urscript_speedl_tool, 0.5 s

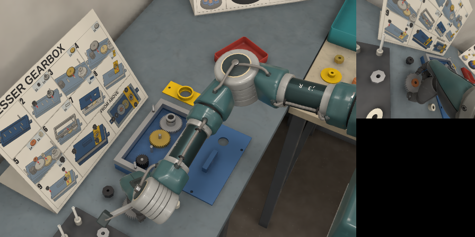R -102 1018 519, 0 100 0, -43 0 90, 34, tips 15 13 124, 16 80 126, 6 44 64, -10 41 57, -21 40 52. Base. Camera 1043, 0 79 61, 100 0 0

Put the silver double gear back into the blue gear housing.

speedl(in_tool([-0.025, 0.032, -0.145, 0.00, 0.00, 0.00]), a=5)
rq_move(204)
set_thumb([0.000, 0.000, 0.000])
set_index([0.000, 0.000, 0.000])
set_middle([0.000, 0.002, -0.003])
set_ring([-0.001, 0.005, -0.002])
set_little([-0.001, 0.003, -0.001])
set_base([0.000, 0.000, 0.000])
